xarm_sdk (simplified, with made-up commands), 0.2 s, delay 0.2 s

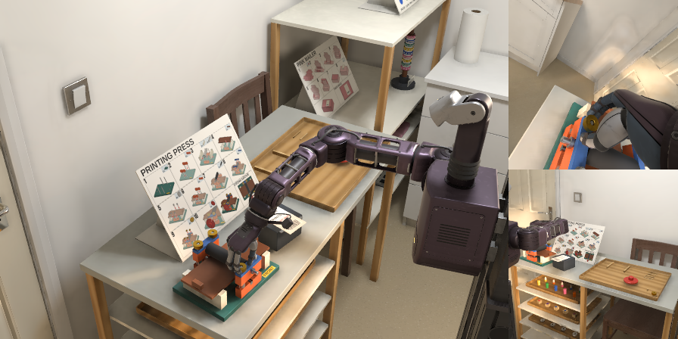R 534 130 118, 0 1 -100, 52 85 1, 29, tips 13 21 104, 20 61 106, 6 64 106, -9 34 55, -18 33 50. Base. Camera 171 1191 1153, 25 -80 -55, -95 -30 0
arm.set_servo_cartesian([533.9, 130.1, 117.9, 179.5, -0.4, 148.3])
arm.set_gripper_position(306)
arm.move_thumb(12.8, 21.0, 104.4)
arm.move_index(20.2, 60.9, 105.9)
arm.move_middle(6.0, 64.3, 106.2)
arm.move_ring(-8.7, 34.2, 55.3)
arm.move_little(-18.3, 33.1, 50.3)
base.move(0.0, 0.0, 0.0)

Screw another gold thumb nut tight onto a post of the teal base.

arm.set_servo_cartesian([538.6, 135.4, 116.5, 179.7, -0.3, 148.0])
arm.set_gripper_position(232)
arm.move_thumb(12.8, 26.0, 104.4)
arm.move_index(19.8, 59.4, 105.2)
arm.move_middle(5.0, 62.2, 105.2)
arm.move_ring(-8.8, 34.0, 55.0)
arm.move_little(-18.1, 33.1, 50.4)
base.move(0.1, -0.1, -0.1)
